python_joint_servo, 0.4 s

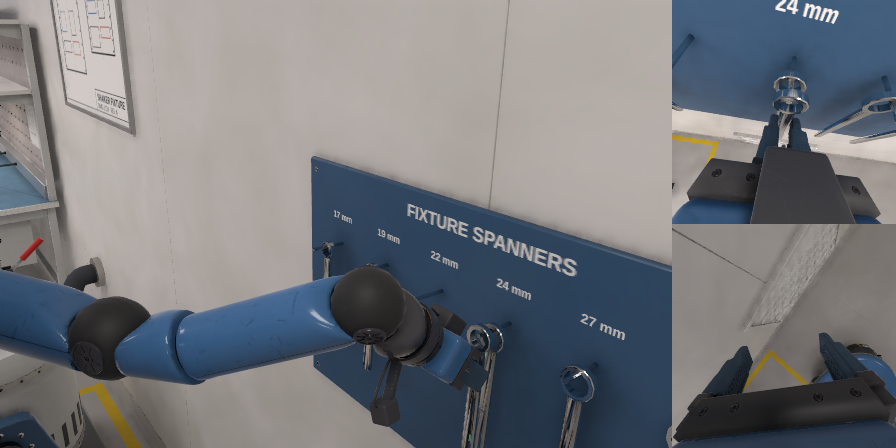R joints 0 0 103 0 -80 -136, 521 -216 896, 39 0 -92, -65 -71 -27, 94. L joints -52 76 37 -37 -80 48, 658 -313 1317, 75 0 -66, 0 -100 0, 17. Torso joints 768. Camera 154 -706 1732, 57 75 -33, 80 -60 0
right.servo_j([0.000, -0.002, 1.793, 0.000, -1.394, -2.366])
right.gripper.move(0.094)
left.servo_j([-0.910, 1.321, 0.642, -0.645, -1.395, 0.836])
left.gripper.move(0.017)
torso.move(0.768)

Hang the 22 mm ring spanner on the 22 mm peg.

right.servo_j([-0.002, -0.001, 1.791, -0.002, -1.393, -2.364])
left.servo_j([-0.887, 1.089, 1.159, -0.624, -1.612, 0.653])
left.gripper.move(0.000)
